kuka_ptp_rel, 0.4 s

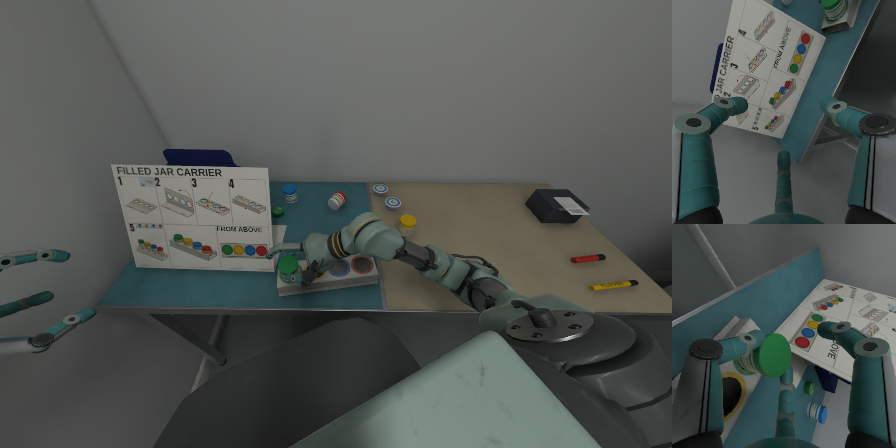R joints 28 39 -38 130 74 -72 71, 446 -50 102, 41 72 -56, 84 -7 53, 64, tips 0 -33 145, 44 25 147, -30 22 149. L joints 57 94 -51 137 102 -43 78, 418 286 266, 62 -53 -57, -78 -48 -41, 90, tips 0 53 147, 46 -27 146, -46 -27 147. Torso joints 348. Base. Head -24 46. Camera 97 -32 584, 63 -28 -72, -41 -91 0

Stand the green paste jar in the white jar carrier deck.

R: PTP_REL {A1 1.08, A2 0.62, A3 -0.26, A4 -5.02, A5 6.46, A6 2.34, A7 -2.24}
R: GRIP(49.4)
L: PTP_REL {A1 0.00, A2 0.08, A3 -0.02, A4 0.04, A5 0.01, A6 0.08, A7 -0.05}
